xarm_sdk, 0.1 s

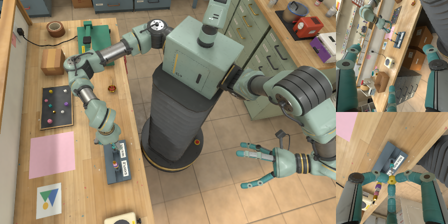R 499 -105 169, 0 0 -100, -79 62 0, 16, tips 0 -16 132, 14 8 132, -14 7 132. L 329 353 382, 38 -79 -49, -89 -18 -41, 142, tips 0 82 147, 71 -41 147, -71 -41 147. Base. Camera 660 190 1037, -44 -19 -88, -57 81 11
right.set_servo_cartesian([499.2, -104.7, 168.9, 179.9, -0.3, -128.0])
right.set_gripper_position(97)
right.move_thumb(0.0, -16.4, 132.3)
right.move_index(14.4, 7.9, 132.0)
right.move_middle(-13.8, 7.0, 132.2)
left.set_servo_cartesian([329.5, 352.9, 381.8, -139.7, -50.5, -111.7])
left.set_gripper_position(850)
left.move_thumb(0.0, 82.0, 146.6)
left.move_index(71.1, -41.0, 146.5)
left.move_middle(-71.1, -41.0, 146.5)
base.move(0.0, 0.0, 0.0)

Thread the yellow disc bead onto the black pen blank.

right.set_servo_cartesian([499.2, -105.1, 161.7, 179.9, -0.3, -128.0])
right.set_gripper_position(9)
right.move_thumb(0.0, -14.4, 131.3)
right.move_index(11.0, 6.4, 130.4)
right.move_middle(-10.9, 6.0, 130.7)
left.set_servo_cartesian([329.5, 352.7, 381.8, -139.6, -50.5, -111.8])
